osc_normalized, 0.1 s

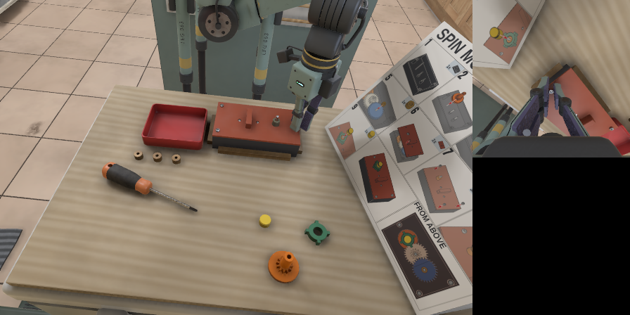R 551 237 79, 0 0 -100, 79 -61 0, 8. Base. Camera 1032 135 516, -63 -3 -78, -14 99 7

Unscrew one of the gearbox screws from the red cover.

[-0.007, 0.003, 0.000, 0.001, -0.001, 0.356, 1.00, 0.000, 0.000, 0.000]
